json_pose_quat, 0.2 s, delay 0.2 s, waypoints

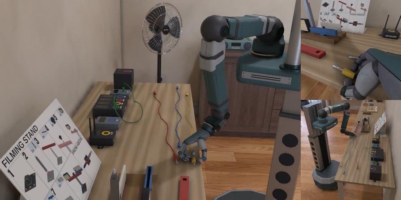R 220 413 -2, -26 58 -78, 91 41 0, 15, tips 17 26 106, 17 68 107, 6 43 74. Base. Camera -105 1453 698, 41 -83 -38, -90 -44 1
{"arm": {"position": [0.220, 0.413, -0.002], "rotation": [0.281, -0.512, -0.791, -0.182], "gripper": 0.015, "thumb": [0.017, 0.026, 0.106], "index": [0.017, 0.068, 0.107], "middle": [0.006, 0.043, 0.074]}, "base": [0.000, 0.000, 0.000]}

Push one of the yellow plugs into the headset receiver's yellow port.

{"arm": {"position": [0.220, 0.412, -0.003], "rotation": [0.282, -0.512, -0.791, -0.181], "gripper": 0.008, "thumb": [0.017, 0.031, 0.106], "index": [0.017, 0.063, 0.107], "middle": [0.006, 0.044, 0.075]}, "base": [0.000, 0.000, -0.001]}
